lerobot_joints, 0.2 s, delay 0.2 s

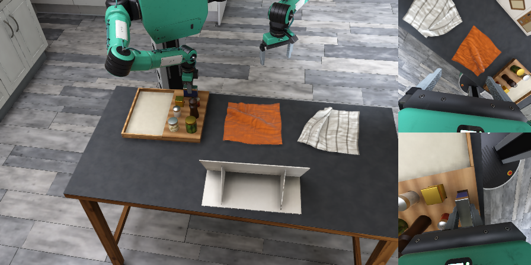R joints 93 14 -119 128 74 -67 -125, 332 -17 78, 0 0 -100, -88 47 0, 27. L joints 101 50 -86 96 99 -102 48, 600 290 354, 0 0 -100, 0 -100 0, 110. Torso joints 671. Base. Camera 1762 -395 1363, -65 18 -74, 33 94 -6
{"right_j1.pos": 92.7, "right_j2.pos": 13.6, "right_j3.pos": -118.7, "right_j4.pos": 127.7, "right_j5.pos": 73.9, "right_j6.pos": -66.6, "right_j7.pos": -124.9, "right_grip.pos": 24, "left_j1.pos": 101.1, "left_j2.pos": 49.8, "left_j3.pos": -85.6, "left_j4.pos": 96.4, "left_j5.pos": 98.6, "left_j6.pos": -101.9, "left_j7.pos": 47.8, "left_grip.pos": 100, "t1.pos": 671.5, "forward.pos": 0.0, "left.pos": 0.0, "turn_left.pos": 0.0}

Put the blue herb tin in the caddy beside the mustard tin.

{"right_j1.pos": 90.5, "right_j2.pos": 13.1, "right_j3.pos": -120.4, "right_j4.pos": 126.3, "right_j5.pos": 71.2, "right_j6.pos": -65.8, "right_j7.pos": -124.6, "right_grip.pos": 16, "left_j1.pos": 101.1, "left_j2.pos": 49.8, "left_j3.pos": -85.6, "left_j4.pos": 96.4, "left_j5.pos": 98.6, "left_j6.pos": -101.9, "left_j7.pos": 47.8, "left_grip.pos": 100, "t1.pos": 671.4, "forward.pos": 0.1, "left.pos": -0.1, "turn_left.pos": 0.0}
